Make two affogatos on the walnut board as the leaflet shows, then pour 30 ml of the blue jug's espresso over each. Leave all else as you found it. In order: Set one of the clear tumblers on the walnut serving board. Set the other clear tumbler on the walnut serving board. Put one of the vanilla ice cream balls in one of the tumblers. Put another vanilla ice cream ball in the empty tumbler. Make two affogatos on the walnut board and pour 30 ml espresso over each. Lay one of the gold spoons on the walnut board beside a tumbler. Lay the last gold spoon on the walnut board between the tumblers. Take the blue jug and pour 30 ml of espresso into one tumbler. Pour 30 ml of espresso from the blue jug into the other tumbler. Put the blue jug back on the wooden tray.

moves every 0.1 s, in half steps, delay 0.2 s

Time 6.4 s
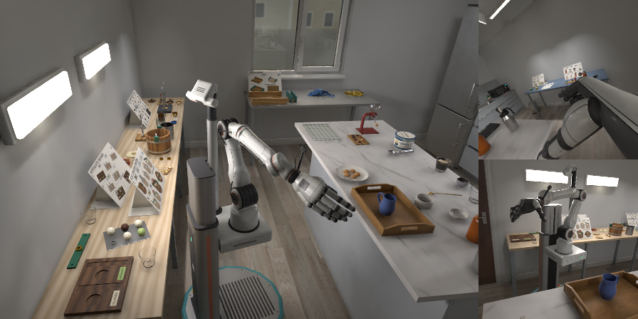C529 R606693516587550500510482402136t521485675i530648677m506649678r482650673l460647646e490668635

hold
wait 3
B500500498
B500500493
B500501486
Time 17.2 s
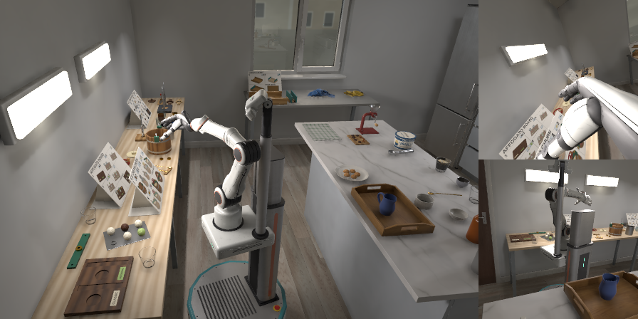C529 R394693684413550498487482598136t521484675i530648677m506649678r482650673l460647646e512668568

hold
R493516520490502497500t500505501i500495501m500495500r500495500l500497502
R484532537478504494500t500510501i500490501m500489500r500489500l500492504
R468548524469500490500t500512501i500488501m500488500r500488500l500492504
R456556495467496486500i500490500m500489500r500489500l501494503
R447560461471492486500t500508501i500497500m500498500r500495500l501496502
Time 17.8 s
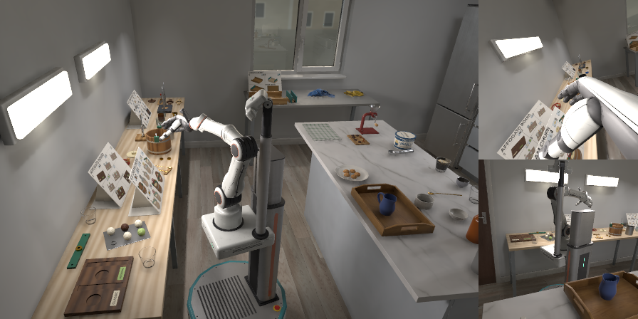C529 R391697689415552493488493599126t521493677i530640678m506641678r482641673l460641649e509666573

R444560440473490486500t500502500m500499500r500499500l500503498
R447556425477490484500t500504500i500499500m500498500r500499500l500501500
R452552419481488483500t500514501i500492501m500494500l500497501
R460548414483486485500t500499500i500501500m500499500l500499501
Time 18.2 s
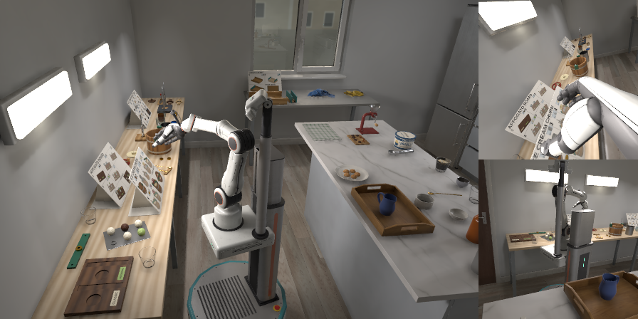C529 R380711679422557476483518597113t522500677i530634678m506635678r482634673l461639650e506662583

R464548412485486485500t500496499i500501499m500499500l500496502
R468546410487488483500i500502499m500501500l500498501
R474544406487488483500
R479544403489488483500
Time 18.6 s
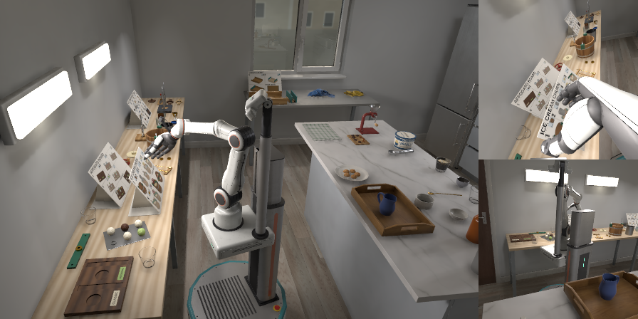C529 R371722660432562462477531592109t521502677i530632678m506632678r482633673l461636652e506661589

R485546403491488483500
R491546402493488482500
R495546400495488480500
R499544402497488482500
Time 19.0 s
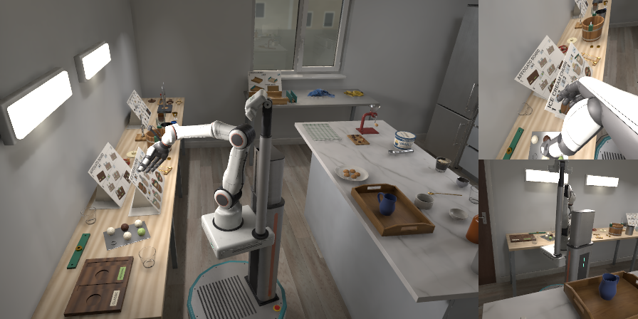C529 R368733638444567452475541588110t521501676i530632678m506632678r482633673l461634652e507660593

R505544401499488482500
R511542403501488482500
R516542405503488482500
R521546402505488484500
